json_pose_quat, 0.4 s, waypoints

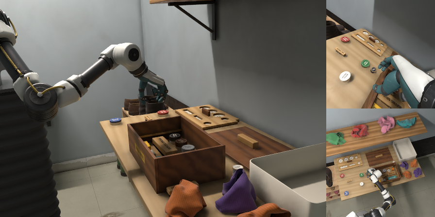R 498 -364 177, 1 20 -98, 100 -5 0, 51, tips 15 14 124, 24 80 126, 7 80 125, -10 40 66, -21 39 59. Base. Camera -71 -1401 476, 49 83 -27, 85 -52 -6
{"arm": {"position": [0.498, -0.364, 0.177], "rotation": [0.069, -0.719, -0.687, -0.076], "gripper": 0.051, "thumb": [0.015, 0.014, 0.124], "index": [0.024, 0.080, 0.126], "middle": [0.007, 0.080, 0.125], "ring": [-0.010, 0.040, 0.066], "little": [-0.021, 0.039, 0.059]}, "base": [0.000, 0.000, 0.000]}

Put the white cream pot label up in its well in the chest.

{"arm": {"position": [0.494, -0.281, 0.151], "rotation": [0.084, -0.558, -0.823, -0.059], "middle": [0.006, 0.079, 0.125], "ring": [-0.010, 0.040, 0.065]}}
